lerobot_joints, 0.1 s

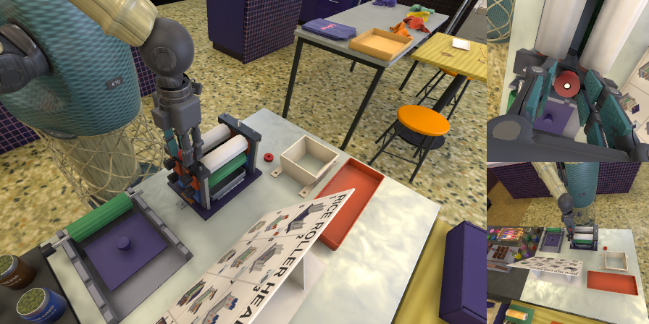R joints 156 14 21 120 -29 -45 135, 610 -134 1036, 0 0 -100, 99 -15 0, 38. Torso joints 581. Base. Camera 914 -418 1432, -32 60 -73, 86 51 5
{"j1.pos": 156.5, "j2.pos": 13.6, "j3.pos": 20.6, "j4.pos": 120.0, "j5.pos": -29.1, "j6.pos": -45.3, "j7.pos": 134.7, "grip.pos": 34, "t1.pos": 581.5, "forward.pos": 0.0, "left.pos": 0.0, "turn_left.pos": 0.0}

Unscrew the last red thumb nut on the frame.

{"j1.pos": 156.5, "j2.pos": 13.5, "j3.pos": 20.7, "j4.pos": 120.1, "j5.pos": -29.1, "j6.pos": -45.3, "j7.pos": 134.8, "grip.pos": 0, "t1.pos": 581.5, "forward.pos": 0.0, "left.pos": 0.0, "turn_left.pos": 0.0}
